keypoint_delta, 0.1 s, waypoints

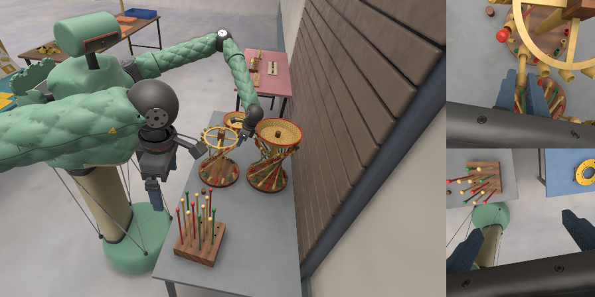R -110 421 349, 0 100 0, -8 0 -100, 110. L 131 797 962, -25 96 10, 33 -1 94, 14. Base. Camera 1868, 4 66 75, 100 -5 0

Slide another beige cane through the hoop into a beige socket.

R500500500499500500499500500 L488515503501501494505501508 B500500500
